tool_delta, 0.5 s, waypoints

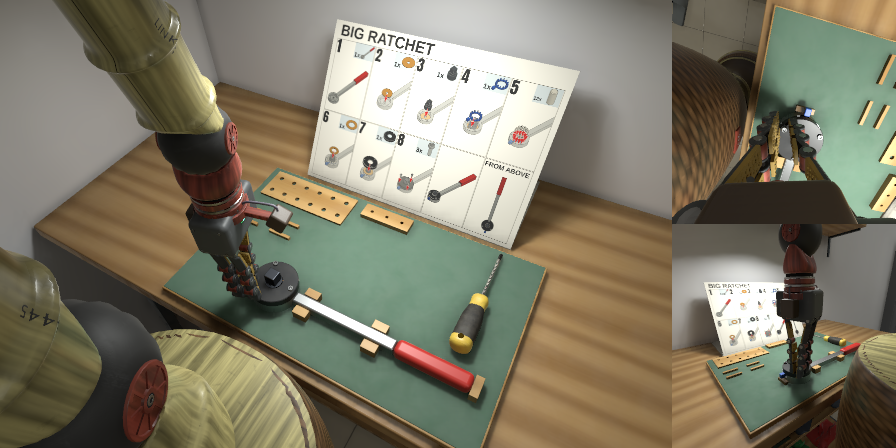R -170 588 405, 0 100 -1, 24 1 97, 14. Camera 654, -4 75 66, 100 6 0

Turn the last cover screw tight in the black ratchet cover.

R496495500500500367500
